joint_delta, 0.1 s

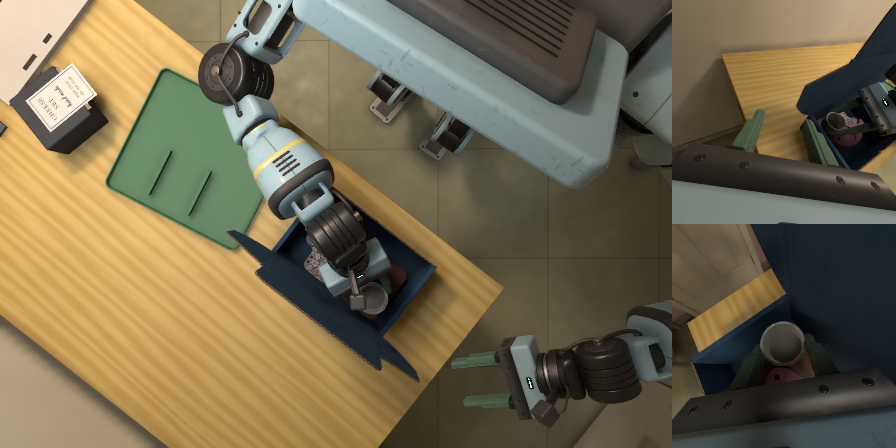R joints 99 7 -72 88 -118 65 11, 543 143 90, 28 59 -76, 91 -41 2, 54. L joints 110 84 -76 118 -87 38 -1, 549 335 206, 70 -48 -52, -57 -82 -1, 54. Torso joints 391. Base. Camera 454 22 1015, 3 -1 -100, -61 79 -2

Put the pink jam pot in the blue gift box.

R477498483507448489550495 B500500500
